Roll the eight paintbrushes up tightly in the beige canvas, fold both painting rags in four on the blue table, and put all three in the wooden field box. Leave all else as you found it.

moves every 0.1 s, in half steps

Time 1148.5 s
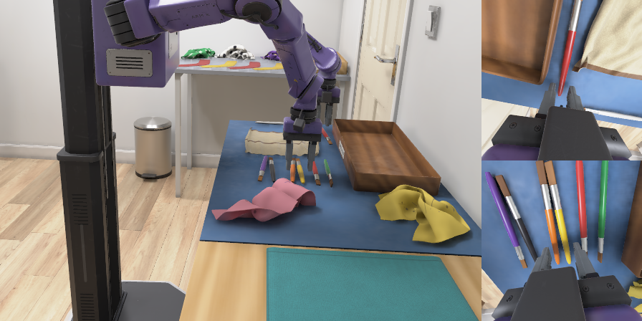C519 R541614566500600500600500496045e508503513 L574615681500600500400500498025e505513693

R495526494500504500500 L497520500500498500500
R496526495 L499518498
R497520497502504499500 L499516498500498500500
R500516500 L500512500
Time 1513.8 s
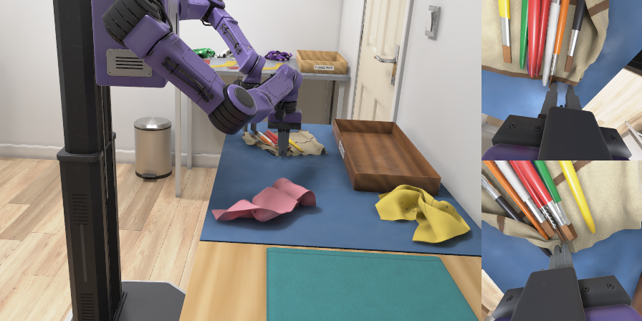C519 R534618610502600500600498495003e496567534 L510616661500600500405500468020e472522725

L503464479
L508466472
L508472464e528494484
L511480461e534496481
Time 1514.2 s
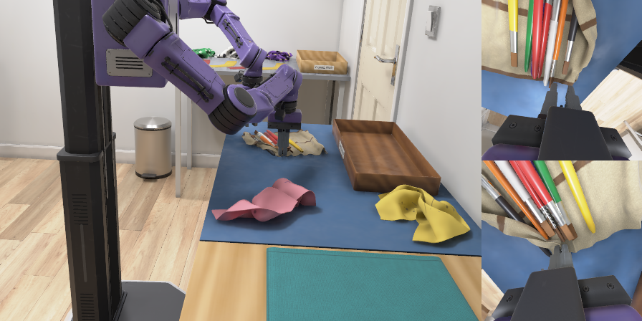C519 R534618610502600500600498495003e496567534 L511610657500600500405500468020e474520724

L511486458e538498477
L513490457498500501503
L512496455
L512498455
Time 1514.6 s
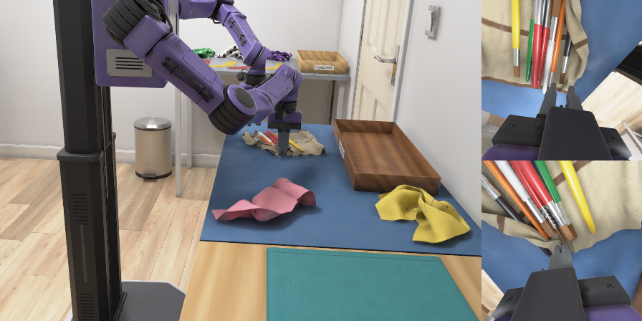C519 R534618610502600500600498495003e496567534 L513608650500600500405499468023e481520720

L508502464500500500500
L503502473
L500502484
hold
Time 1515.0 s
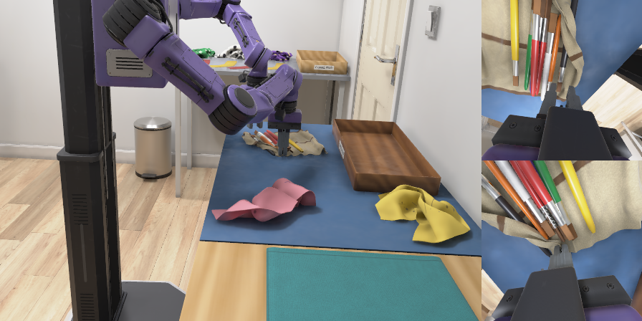C519 R534618610502600500600498495003e496567534 L514608645499600500405499468023e486519716

hold
hold
L501506502
L501510502
L501518504500502500500
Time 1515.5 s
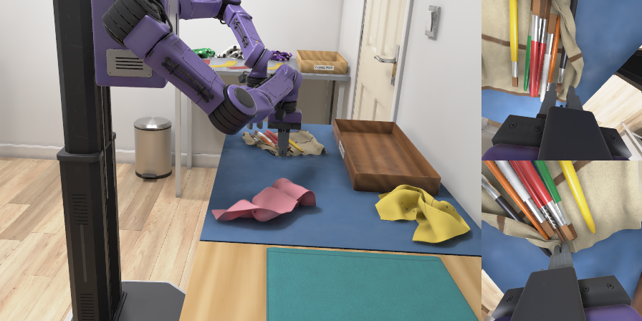C519 R534618610502600500600498495003e496567534 L514609645500600500405499468023e486520716

L501522504
L501524504
L501524504
L501524504500502500500
